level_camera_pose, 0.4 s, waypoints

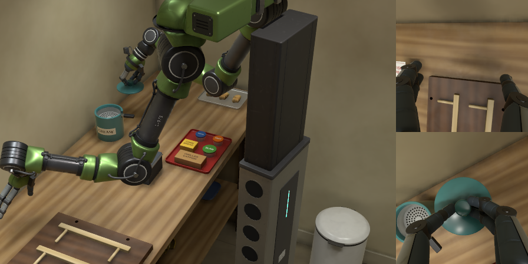R -283 1166 2130, -27 91 30, 74 -1 67, 18, tips 0 -18 145, 12 17 146, -12 18 146. L -575 1193 1389, -37 93 -1, 43 18 88, 126, tips 0 75 145, 12 -74 147, -12 -74 147. Base. Camera 1355, 0 56 83, 100 0 0
R429791782473591530574499567018t500500500i500500500m500500500 L356798597463593499543518588126t500500500i500500500m500500500 B500500500

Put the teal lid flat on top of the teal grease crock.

R415792760468591525560499580003t500515494i500489496m500488496
